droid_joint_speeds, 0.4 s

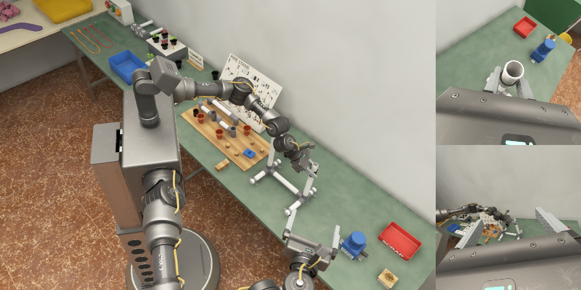R joints 48 97 -36 106 -11 49 -82, 479 -429 1411, 51 85 -11, 85 -52 -7, 110. L joints 73 14 -94 75 -29 -33 -78, 714 10 999, 66 -34 -67, -46 -89 0, 32. Torso joints 867. Base. Camera 149 -856 2294, 10 64 -76, 99 -15 0

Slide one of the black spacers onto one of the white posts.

[0.00, 0.00, 0.00, 0.00, 0.00, 0.00, 0.00, 0.00, -0.31, -0.16, -0.22, -0.50, 0.54, 0.23, -0.31, 0.76, 0.000, 0.000, 0.000, 0.000]
